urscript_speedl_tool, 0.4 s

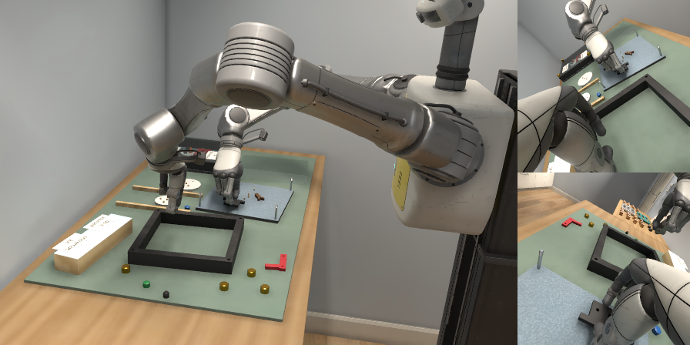R -32 599 1369, 12 99 -6, -25 -3 -97, 16, tips 16 29 122, 18 72 124, 7 49 68, -11 47 60. L -156 515 1117, 0 100 0, -5 0 -100, 7, tips 17 -34 122, 18 -67 124, 6 -47 80, -11 -43 71. Base. Camera 635, 2 35 94, 100 -6 0

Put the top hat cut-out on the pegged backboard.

speedl(in_tool([-0.002, -0.002, 0.013, 0.00, 0.00, 0.00]), a=5) # right
rq_move(253) # right
set_thumb([0.000, 0.000, 0.000]) # right
set_index([0.000, 0.000, 0.000]) # right
set_middle([0.000, 0.000, 0.000]) # right
set_ring([0.000, 0.000, 0.000]) # right
speedl(in_tool([0.000, 0.000, 0.000, 0.00, 0.00, 0.00]), a=5) # left
rq_move(239) # left
set_thumb([0.000, 0.000, 0.000]) # left
set_index([0.000, 0.000, 0.000]) # left
set_middle([0.000, 0.000, 0.000]) # left
set_ring([0.000, 0.000, 0.000]) # left
set_base([0.000, 0.000, 0.000])
